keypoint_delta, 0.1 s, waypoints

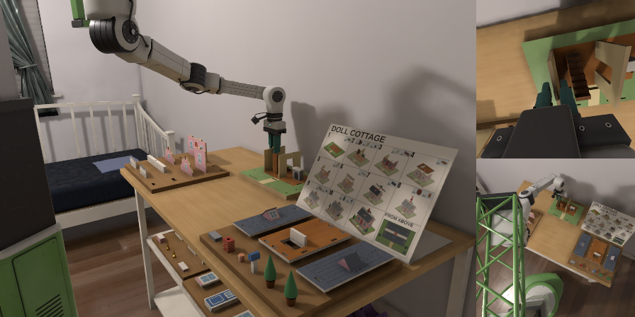R 139 405 1459, 0 100 0, 52 0 -86, 18. Base. Camera 1314, -1 29 96, 100 3 0

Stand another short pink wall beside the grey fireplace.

R500499500497501503502501495 B500500500
